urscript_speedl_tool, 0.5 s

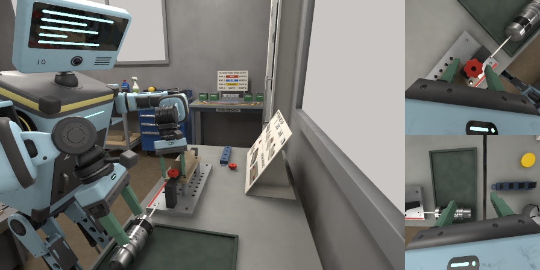R -157 316 380, 39 92 -2, -3 -1 -100, 78. L -111 379 714, 10 94 -32, -96 0 -30, 58. Base. Camera 508, -1 32 95, 100 2 0

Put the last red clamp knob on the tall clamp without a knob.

speedl(in_tool([0.000, 0.000, 0.000, 0.00, 0.00, 0.00]), a=5) # right
rq_move(74) # right
speedl(in_tool([0.003, -0.018, -0.102, 0.03, 0.00, -0.08]), a=5) # left
rq_move(120) # left
set_base([0.000, 0.000, 0.000])
